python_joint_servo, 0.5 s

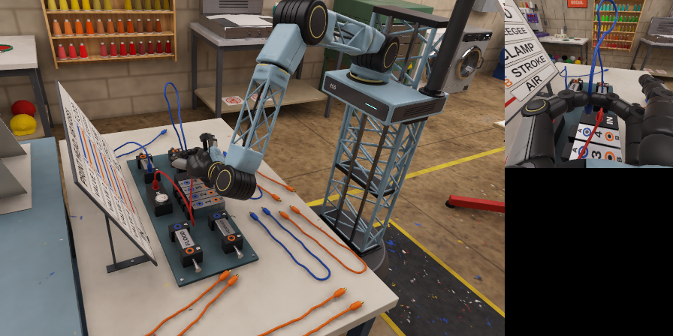R joints -15 69 10 79 99 -95 61, 820 9 166, 13 -98 -17, -99 -13 -1, 0, tips 0 -11 158, 30 95 176, 0 10 159, -30 94 176. Torso joints 639. Base. Camera 1156 931 746, -46 -71 -54, -87 49 8
arm.servo_j([-0.258, 1.202, 0.179, 1.375, 1.734, -1.664, 1.065])
arm.gripper.move(0.000)
arm.move_thumb(0.000, -0.011, 0.158)
arm.move_index(0.030, 0.095, 0.176)
arm.move_middle(0.000, 0.010, 0.159)
arm.move_ring(-0.030, 0.094, 0.176)
torso.move(0.639)
base.move(0.000, 0.000, 0.000)

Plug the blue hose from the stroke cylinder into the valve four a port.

arm.servo_j([-0.271, 1.283, 0.161, 1.324, 1.726, -1.646, 1.091])
arm.move_thumb(0.000, -0.004, 0.154)
arm.move_index(0.030, 0.093, 0.177)
arm.move_middle(0.000, 0.000, 0.154)
arm.move_ring(-0.030, 0.093, 0.176)
torso.move(0.640)
